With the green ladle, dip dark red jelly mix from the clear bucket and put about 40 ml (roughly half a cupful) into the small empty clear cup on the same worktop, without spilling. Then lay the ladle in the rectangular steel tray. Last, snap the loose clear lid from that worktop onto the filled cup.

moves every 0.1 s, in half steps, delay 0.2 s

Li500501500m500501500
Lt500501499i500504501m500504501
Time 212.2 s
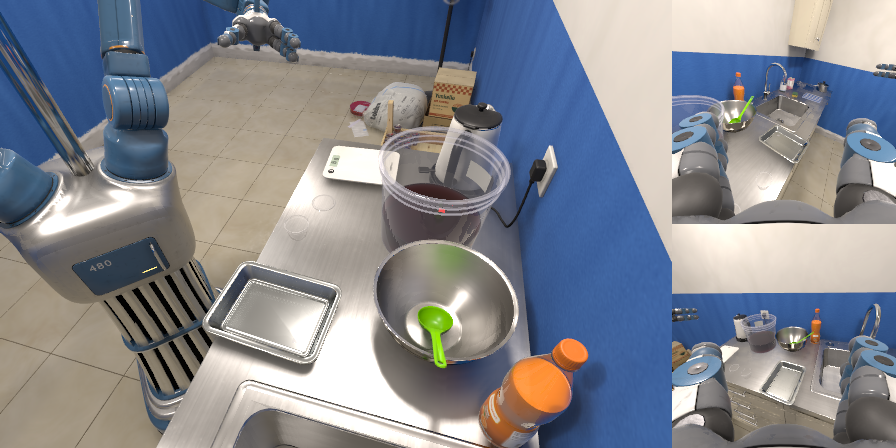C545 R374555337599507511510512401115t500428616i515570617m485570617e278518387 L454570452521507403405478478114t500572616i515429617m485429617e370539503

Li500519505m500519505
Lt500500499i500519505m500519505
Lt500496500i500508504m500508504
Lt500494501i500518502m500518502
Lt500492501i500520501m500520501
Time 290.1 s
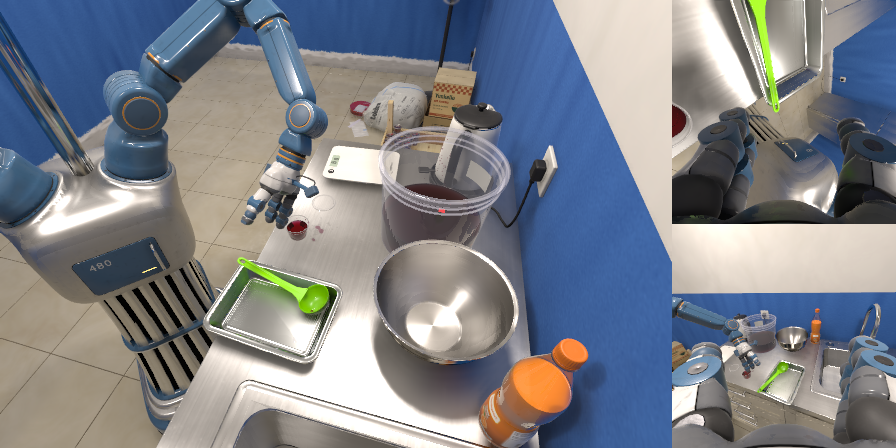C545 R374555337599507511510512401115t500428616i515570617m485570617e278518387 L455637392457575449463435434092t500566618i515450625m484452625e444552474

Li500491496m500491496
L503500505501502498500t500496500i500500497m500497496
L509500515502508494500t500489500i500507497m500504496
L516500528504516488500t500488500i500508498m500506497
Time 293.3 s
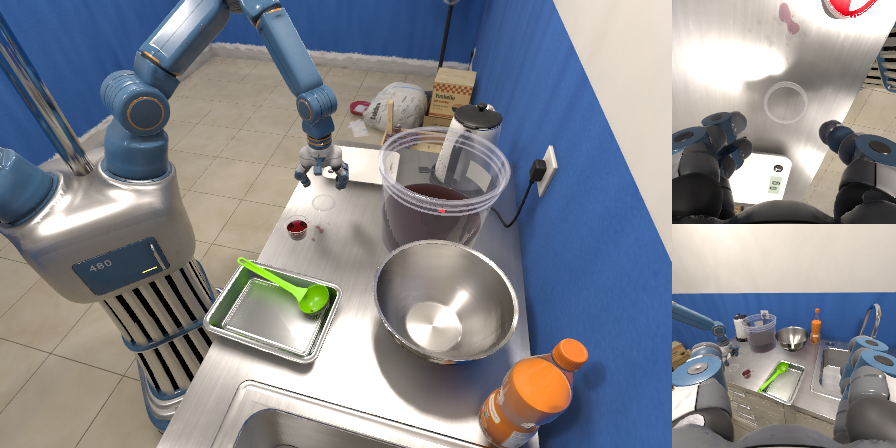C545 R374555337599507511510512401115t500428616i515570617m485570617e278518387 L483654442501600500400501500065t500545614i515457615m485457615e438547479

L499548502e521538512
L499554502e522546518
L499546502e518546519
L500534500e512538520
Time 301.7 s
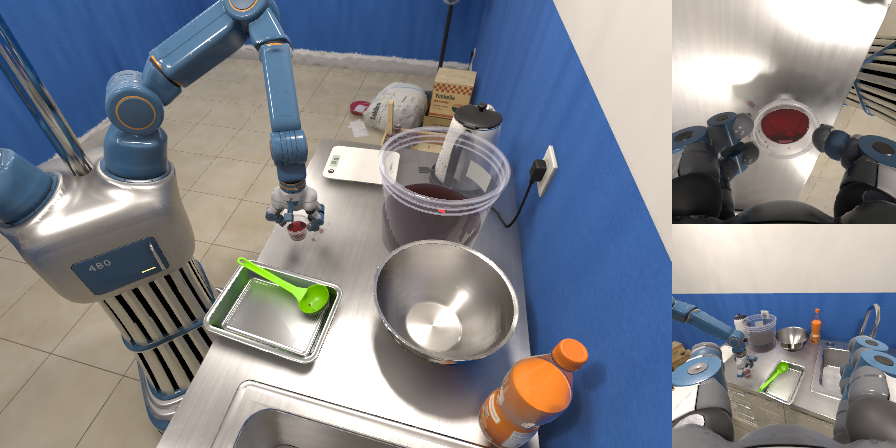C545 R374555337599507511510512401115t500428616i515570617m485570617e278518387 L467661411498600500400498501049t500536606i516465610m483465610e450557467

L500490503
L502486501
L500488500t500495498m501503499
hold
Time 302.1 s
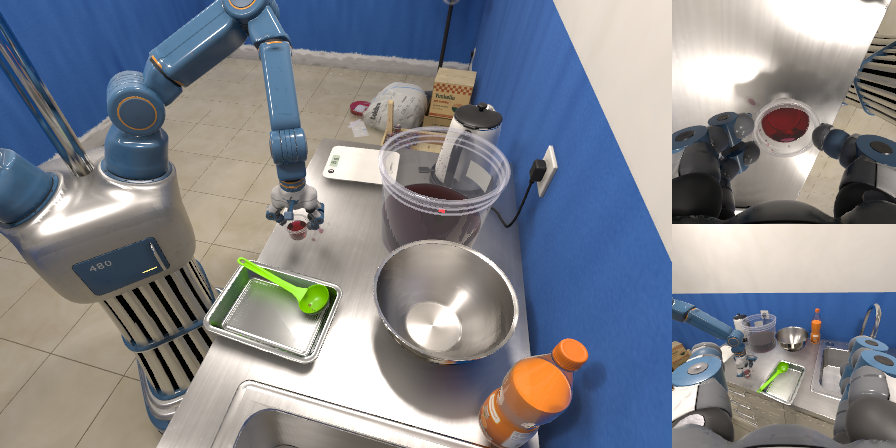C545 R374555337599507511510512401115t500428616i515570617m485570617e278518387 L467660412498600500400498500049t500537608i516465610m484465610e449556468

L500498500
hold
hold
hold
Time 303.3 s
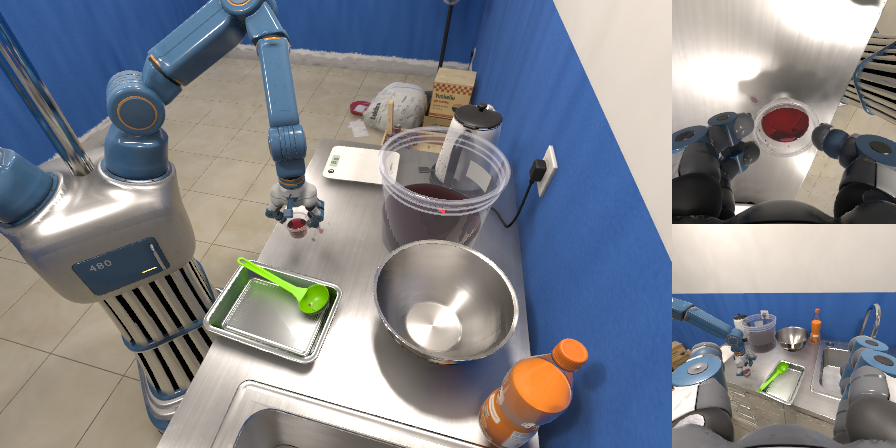C545 R374555337599507511510512401115t500428616i515570617m485570617e278518387 L467658411499600500400499501048t500536608i516465610m484465610e448555468

hold
hold
hold
hold
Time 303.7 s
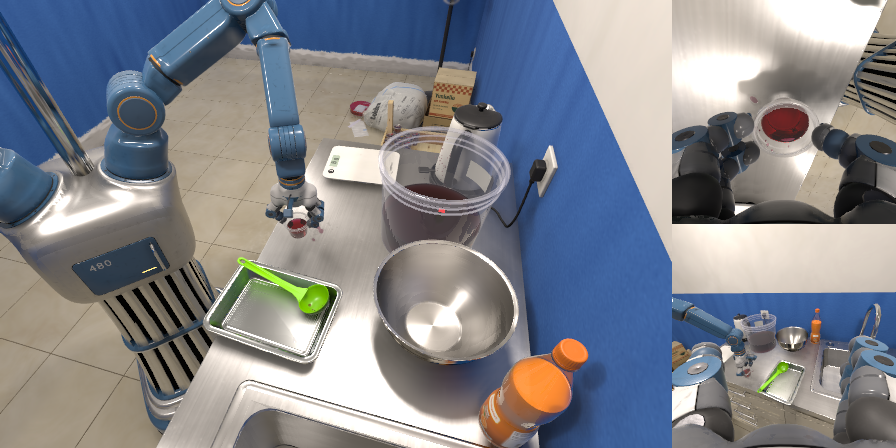C545 R374555337599507511510512401115t500428616i515570617m485570617e278518387 L467658411499600500400499501048t500536608i516465610m484465610e448555468

hold
hold
hold
hold
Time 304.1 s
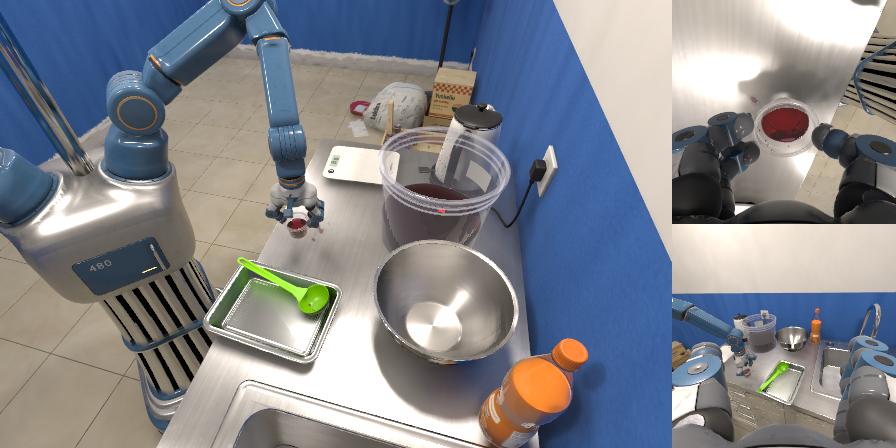C545 R374555337599507511510512401115t500428616i515570617m485570617e278518387 L467659411499600500400499501048t500536608i516465610m484465610e448555468

hold
L502502501
L502506501
L500506500
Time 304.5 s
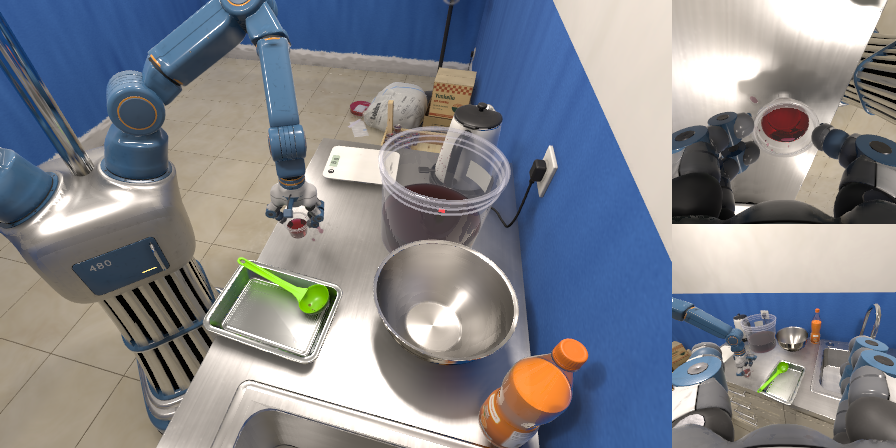C545 R374555337599507511510512401115t500428616i515570617m485570617e278518387 L467659411499600500400499501048t500536608i516465610m484465610e448555468

L500506500
hold
hold
hold
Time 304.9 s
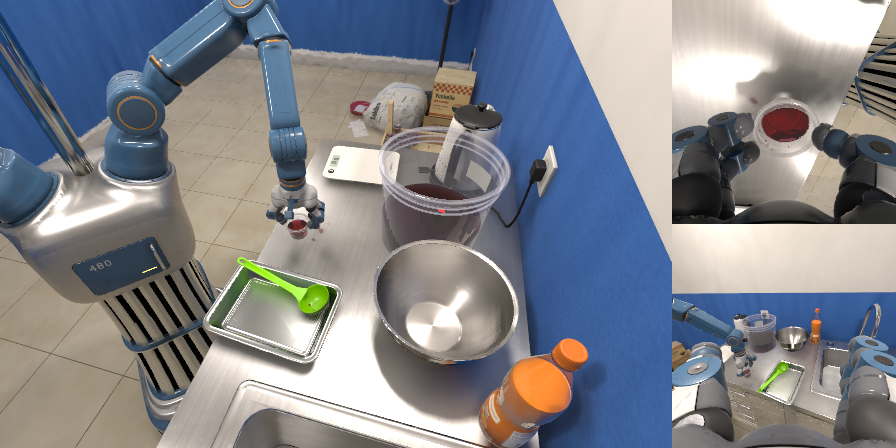C545 R374555337599507511510512401115t500428616i515570617m485570617e278518387 L467660412499600500400499501048t500536608i516465610m484465610e449556468

hold
L500496500t500496498m500502499
L500494500t500499500i500501500m500501500
L500494500t500501500i500499500m500499500
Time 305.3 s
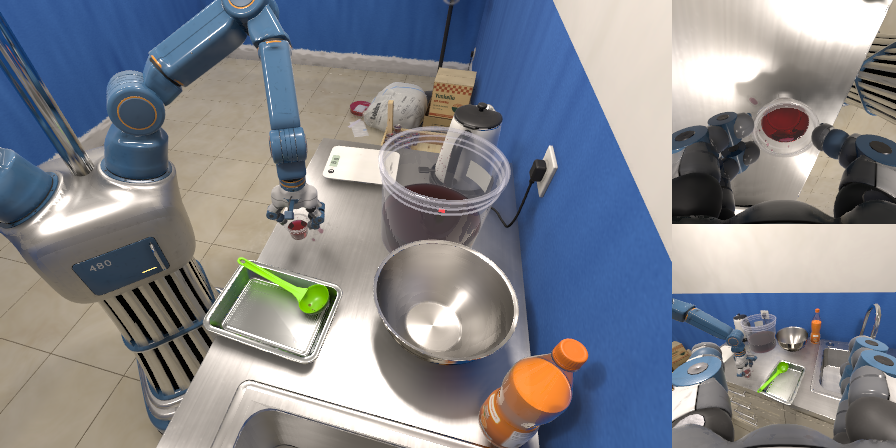C545 R374555337599507511510512401115t500428616i515570617m485570617e278518387 L467660412499600500400499501048t500536608i516465610m484465610e449556468

L499494502t500502501i500499501m500499501
L499494502t500502502i500498502m500498502
L500494500t500504503i500496503m500496503
L500494500t500508505i500492505m501492505
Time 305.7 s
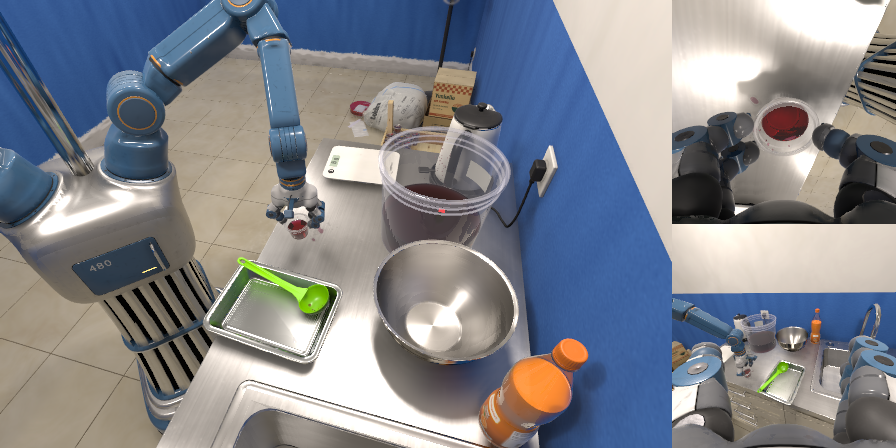C545 R374555337599507511510512401115t500428616i515570617m485570617e278518387 L467659412499600500400499501050t500537608i516464611m484464610e448555468

L500494500t500512506i500488505m501488505
L500494500t500511504i499486504m501486504
L500492500t500510503
L499482502t500506501
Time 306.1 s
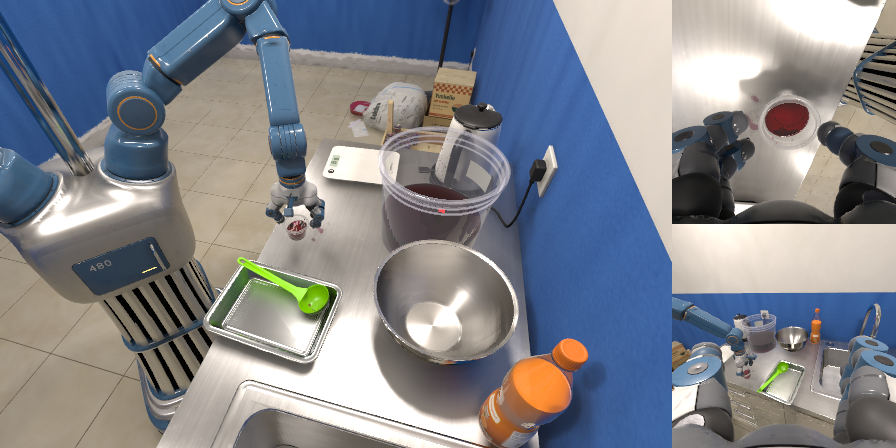C545 R374555337599507511510512401115t500428616i515570617m485570617e278518387 L467658411499600500400499500069t500547614i516455616m484455616e448554468

L499470502
L496454502i500499500
L489442504
L474436510
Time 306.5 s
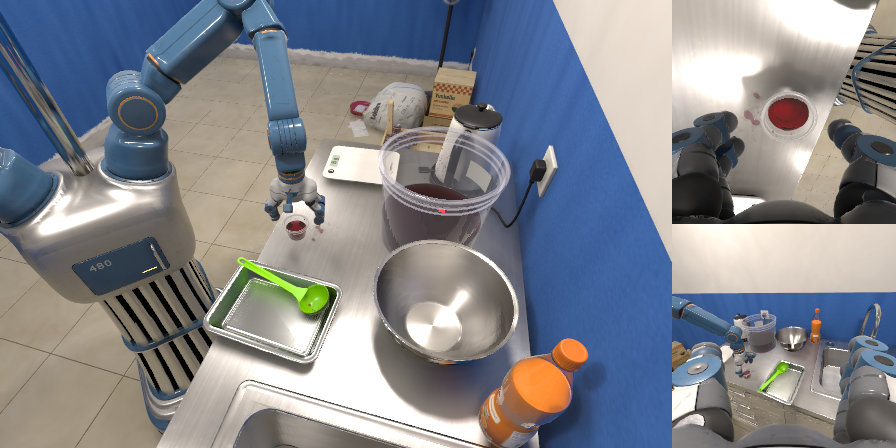C545 R374555337599507511510512401115t500428616i515570617m485570617e278518387 L467654412499600500400499500084t500554616i515447617m484447617e446551468

L460436514
L458442515
L462452513
L473468512
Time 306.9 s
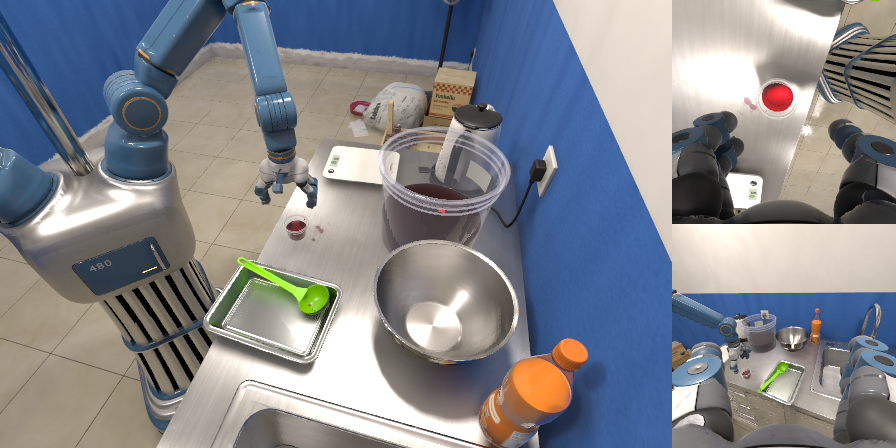C545 R374555337599507511510512401115t500428616i515570617m485570617e278518387 L461639414499600500400499501084t500554616i515447617m485447617e432536469

L484482507e466472488
L492492504
hold
hold
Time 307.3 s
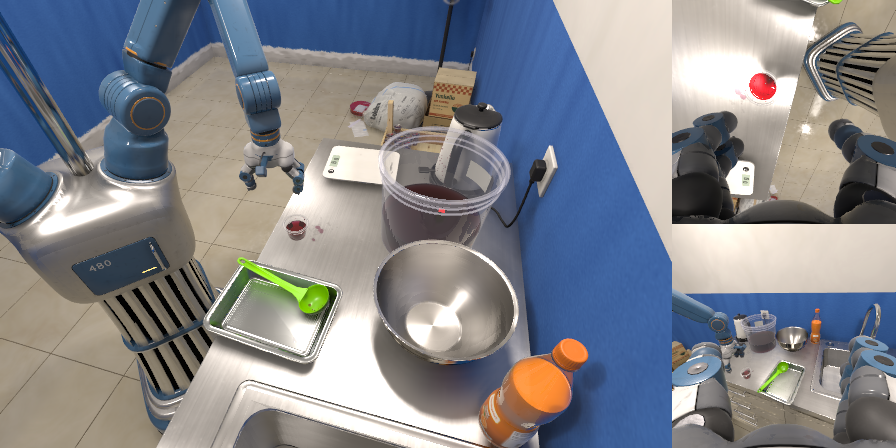C545 R374555337599507511510513401115t500428616i515570617m485570617e278518387 L456633416499600500400499501084t500554616i515447617m485447617e425530467

hold
hold
hold
hold
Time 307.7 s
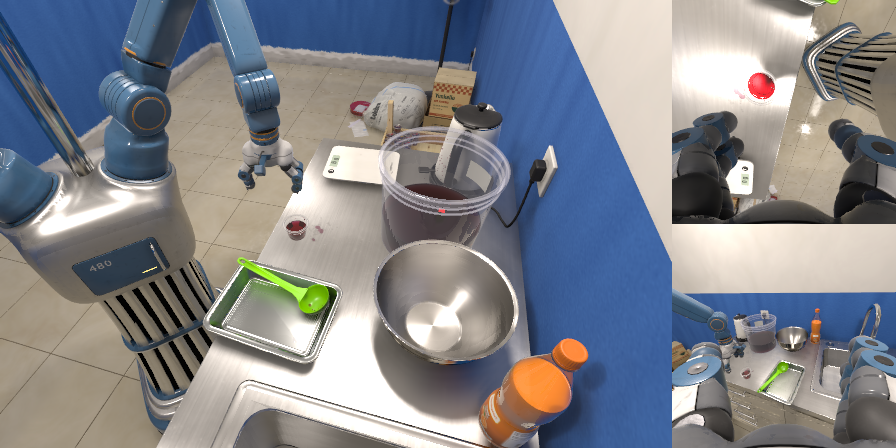C545 R374555337599507511510512401115t500428616i515570617m485570617e278518387 L456633416499600500400499501084t500554616i515447617m485447617e424529466

hold
hold
hold
hold
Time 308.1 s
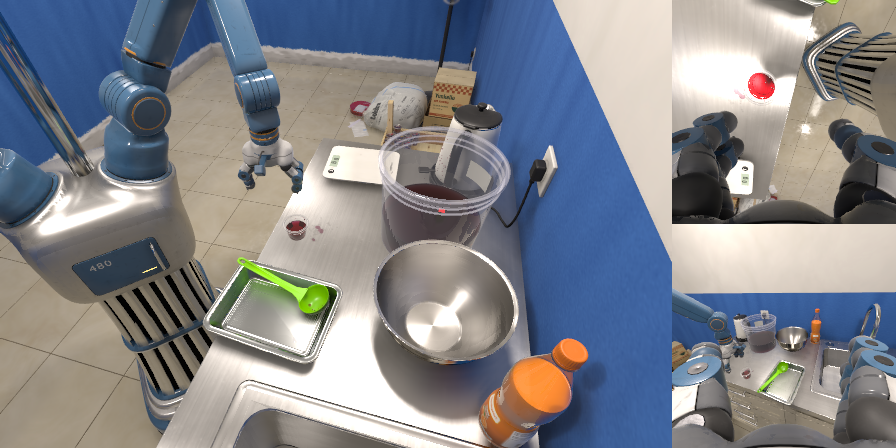C545 R374555337599507511510512401115t500428616i515570617m485570617e278518387 L456633416499600500400499501084t500554616i515447617m485447617e424529466

hold
hold
hold
hold
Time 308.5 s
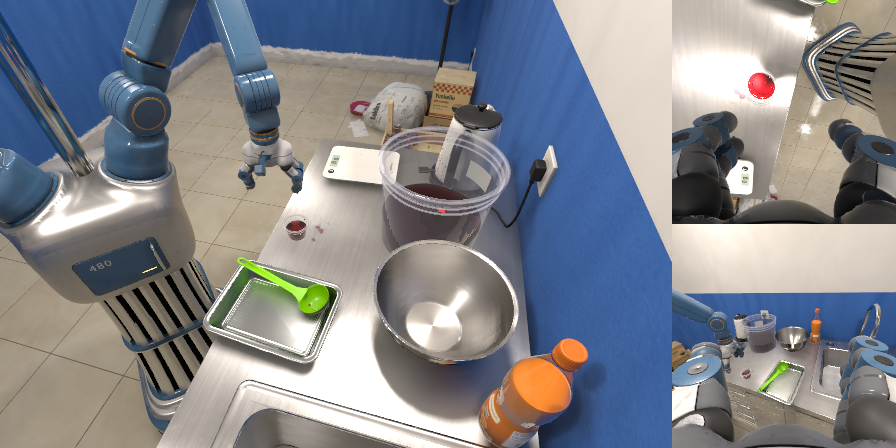C545 R374555337599507511510512401115t500428616i515570617m485570617e278518387 L456633416499600500400499501084t500554616i515447617m485447617e424529466

hold
hold
hold
hold
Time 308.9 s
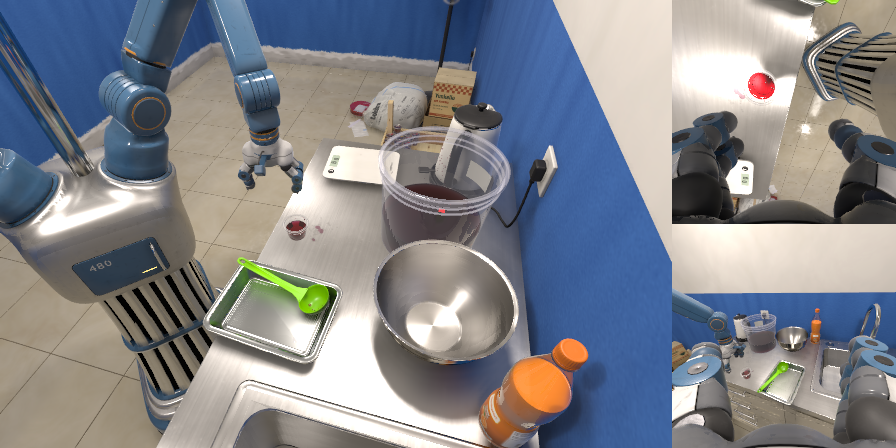C545 R374555337599507511510512401115t500428616i515570617m485570617e278518387 L456633416499600500400499501084t500554616i515447617m485447617e424529466

done
